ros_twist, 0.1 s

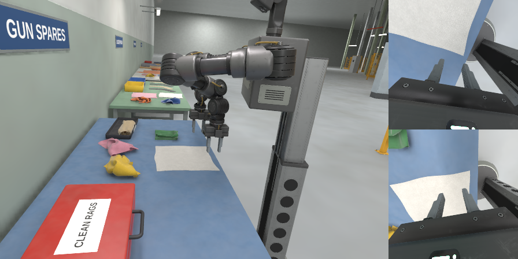R 344 -198 912, 0 0 -100, -95 -31 0, 43. L 248 57 911, 0 0 -100, -95 -31 0, 43. Base. Camera 268 1104 1351, 7 -95 -32, -99 -10 7

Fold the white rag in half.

right_twist: {linear: {x: 0.003, y: 0.002, z: -0.001}, angular: {x: 0.00, y: 0.00, z: 0.00}}
right_gripper: {position: 0.043}
left_twist: {linear: {x: -0.001, y: 0.004, z: 0.000}, angular: {x: 0.00, y: 0.00, z: 0.00}}
left_gripper: {position: 0.043}
cmd_vel: {linear: {x: 0.004, y: 0.000}, angular: {z: -0.20}}
